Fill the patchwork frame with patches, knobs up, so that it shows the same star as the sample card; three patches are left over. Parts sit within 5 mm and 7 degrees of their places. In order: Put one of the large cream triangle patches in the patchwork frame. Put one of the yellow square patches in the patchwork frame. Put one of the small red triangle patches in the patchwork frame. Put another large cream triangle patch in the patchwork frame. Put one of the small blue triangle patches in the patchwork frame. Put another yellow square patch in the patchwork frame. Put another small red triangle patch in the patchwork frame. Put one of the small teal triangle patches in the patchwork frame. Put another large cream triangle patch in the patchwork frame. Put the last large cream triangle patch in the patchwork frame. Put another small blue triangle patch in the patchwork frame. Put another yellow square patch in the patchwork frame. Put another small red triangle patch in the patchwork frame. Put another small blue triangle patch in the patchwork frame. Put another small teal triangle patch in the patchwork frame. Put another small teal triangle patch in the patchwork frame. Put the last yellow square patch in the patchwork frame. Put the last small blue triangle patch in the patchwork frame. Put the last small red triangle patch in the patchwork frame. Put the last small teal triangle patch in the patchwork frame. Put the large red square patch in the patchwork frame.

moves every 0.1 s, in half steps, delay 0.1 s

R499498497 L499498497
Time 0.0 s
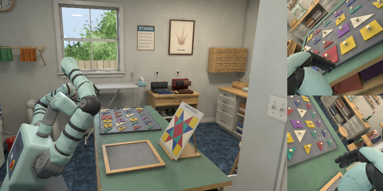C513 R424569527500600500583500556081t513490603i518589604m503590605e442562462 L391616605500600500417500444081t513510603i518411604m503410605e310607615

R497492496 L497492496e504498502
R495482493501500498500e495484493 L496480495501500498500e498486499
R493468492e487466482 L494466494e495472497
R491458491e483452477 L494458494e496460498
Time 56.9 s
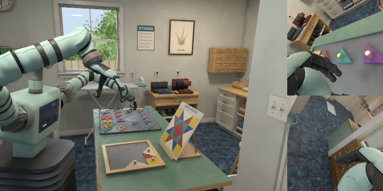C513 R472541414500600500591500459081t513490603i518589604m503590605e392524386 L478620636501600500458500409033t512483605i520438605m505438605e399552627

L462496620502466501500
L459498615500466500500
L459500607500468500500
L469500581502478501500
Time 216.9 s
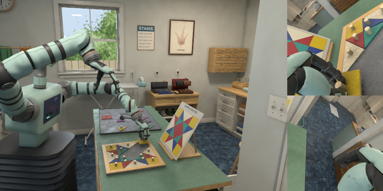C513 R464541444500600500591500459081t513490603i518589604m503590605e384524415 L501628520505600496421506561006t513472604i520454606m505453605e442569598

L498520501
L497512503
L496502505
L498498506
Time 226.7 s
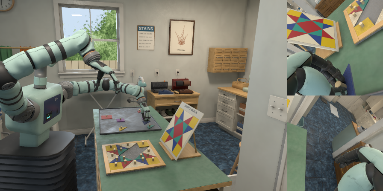C513 R464541445500600500591500459081t513490603i518589604m503590605e384524416 L503618569503600498439503579007t513471604i520452605m505452605e429569630

L489496374497498497500e538490428
L489496374e536494421
L489496374497500497500e534498414
L489498376497498495500
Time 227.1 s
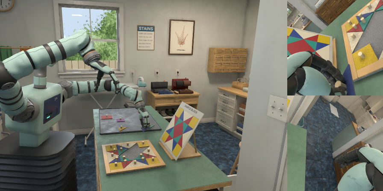C513 R464541444500600500591500459081t513490603i518589604m503590605e384524416 L501618540504600497438505579006t513471604i520452605m505452605e437567614

L489514382
L490528393497498497500
L493530423
L494526457499500498500
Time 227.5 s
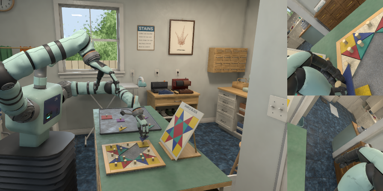C513 R464541444500600500591500459081t513490603i518589604m503590605e384524416 L499622513506600495438507578006t513471604i520452605m505452605e442569594

L496514484
L498502499
hold
hold
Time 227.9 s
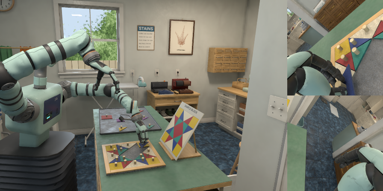C513 R464541444500600500591500459081t513490603i518589604m503590605e384524416 L499625507507600495438508578006t513471604i520452605m505452605e442571589

hold
hold
hold
L498496506
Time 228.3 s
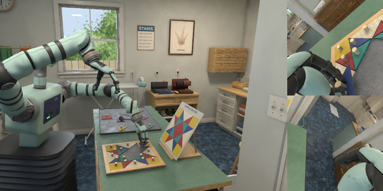C513 R464541444500600500591500459081t513490603i518589604m503590605e384524415 L499625507507600495438508578006t513471604i520452605m505452605e442572589

hold
hold
hold
L498514501501502502500
